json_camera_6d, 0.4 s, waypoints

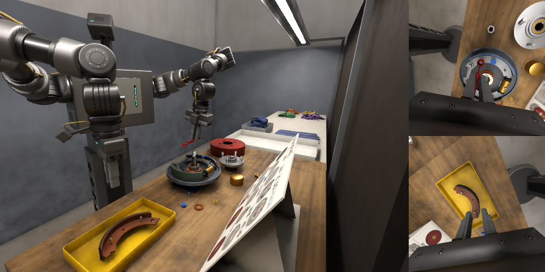R -239 115 503, -2 96 27, -67 -22 71, 22. L -42 8 853, -19 91 36, 86 34 -39, 10. Base. Camera 425, 2 -96 -27
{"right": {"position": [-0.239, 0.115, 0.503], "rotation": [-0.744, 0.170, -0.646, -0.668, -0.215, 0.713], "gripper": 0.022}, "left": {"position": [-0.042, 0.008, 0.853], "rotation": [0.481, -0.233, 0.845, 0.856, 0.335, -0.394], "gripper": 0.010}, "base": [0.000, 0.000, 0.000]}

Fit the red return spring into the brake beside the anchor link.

{"right": {"position": [-0.239, 0.115, 0.503], "rotation": [-0.744, 0.170, -0.646, -0.668, -0.217, 0.712], "gripper": 0.022}, "left": {"position": [-0.071, 0.065, 0.856], "rotation": [0.514, -0.228, 0.827, 0.835, 0.354, -0.421], "gripper": 0.000}, "base": [0.000, 0.000, 0.000]}
